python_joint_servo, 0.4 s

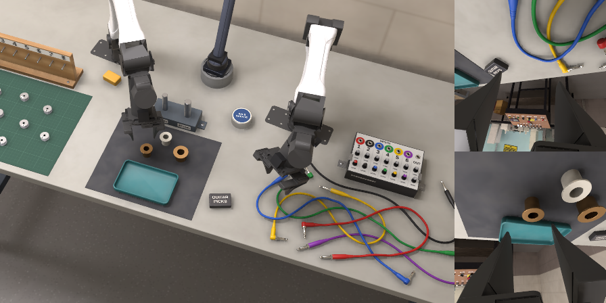R joints 40 6 111 36 94 4, 345 -70 72, 39 25 -88, -57 82 -2, 56. L joints -13 -12 122 50 70 -38, 331 330 97, 41 -25 -88, 49 87 -2, 75. Camera 1238 493 1562, -53 -18 -83, -41 91 6
right.servo_j([0.701, 0.099, 1.938, 0.623, 1.634, 0.072])
right.gripper.move(0.056)
left.servo_j([-0.226, -0.216, 2.122, 0.865, 1.227, -0.669])
left.gripper.move(0.075)

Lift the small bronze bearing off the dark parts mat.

right.servo_j([0.703, 0.116, 1.956, 0.586, 1.631, 0.071])
